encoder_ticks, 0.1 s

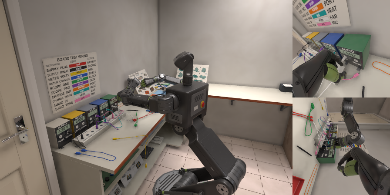R joints 69 52 -58 94 120 -40 -96, 590 -135 198, 75 39 -54, -26 92 31, 0, tips 15 43 123, 18 54 125, 6 44 68, -10 41 60, -22 41 55. L joints 85 6 -77 66 36 -110 123, 633 77 115, 31 -4 -95, -34 -94 -7, 10, tips 15 -29 124, 16 -64 125, 6 -44 75, -10 -40 66, -21 -39 59. Torso joints 292. Base. Camera -581 1045 665, 65 -69 -32, -74 -68 -2
2838,2640,1391,3115,3418,1594,955,0,15,43,123,18,54,125,6,44,68,-10,41,60,-22,41,55,3017,2113,1170,2800,2460,800,3449,10,15,-29,124,16,-64,125,6,-44,75,-10,-40,66,-21,-39,59,292,0,0,2048

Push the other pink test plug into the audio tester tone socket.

2836,2640,1391,3114,3419,1594,954,0,16,46,122,17,52,124,6,44,69,-10,41,60,-21,41,55,2973,2101,1164,2788,2439,812,3575,10,15,-29,124,15,-65,125,6,-44,75,-10,-40,67,-22,-39,60,293,0,0,2048
